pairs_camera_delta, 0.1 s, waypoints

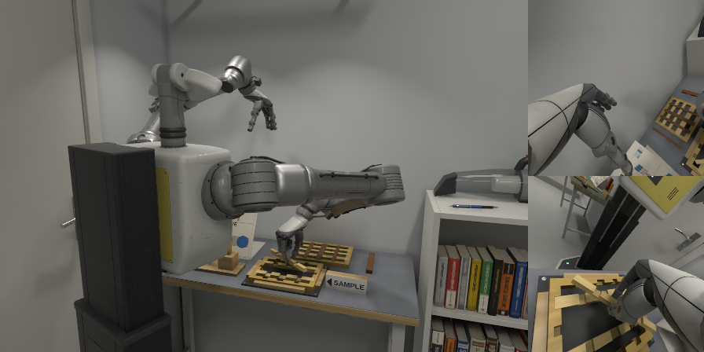R 88 281 1278, -3 98 19, -88 7 -47, 0, tips 17 39 134, 18 63 135, 7 48 71, -11 45 62. L -5 -182 1405, 0 98 20, -65 15 -74, 104, tips 9 10 133, 25 -112 135, 6 -113 135, -11 -113 131. Base. Camera 602, -1 -98 -20

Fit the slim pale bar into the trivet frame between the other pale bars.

R: position x=+4 y=-1 z=+5 rotation rx=-0.5 ry=-18.8 rz=-4.3 thumb thumb_x=+2 thumb_y=+16 thumb_z=-6 index index_x=+2 index_y=-15 index_z=-6 middle middle_x=+0 middle_y=+1 middle_z=-3 ring ring_x=+0 ring_y=+2 ring_z=-1 | L: position x=+0 y=+0 z=+0 | base forward=+0 left=+0 turn_left=+0.0
